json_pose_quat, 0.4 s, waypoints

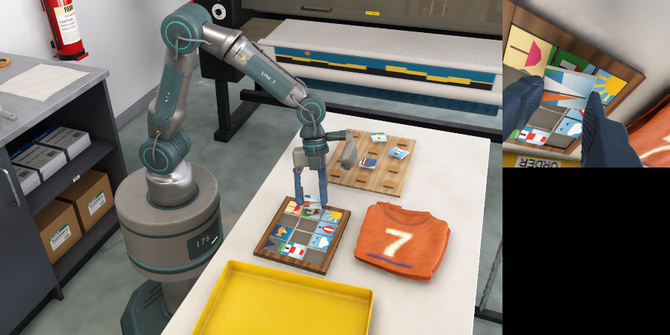R 530 101 63, 28 -19 -94, 86 49 16, 47. Base. Camera 1067 -803 915, -53 62 -58, 78 63 -4
{"arm": {"position": [0.530, 0.101, 0.063], "rotation": [0.173, 0.505, 0.846, -0.010], "gripper": 0.047}, "base": [0.000, 0.000, 0.000]}

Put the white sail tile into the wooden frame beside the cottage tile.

{"arm": {"position": [0.544, 0.053, 0.049], "rotation": [0.184, 0.601, 0.775, -0.071], "gripper": 0.043}}
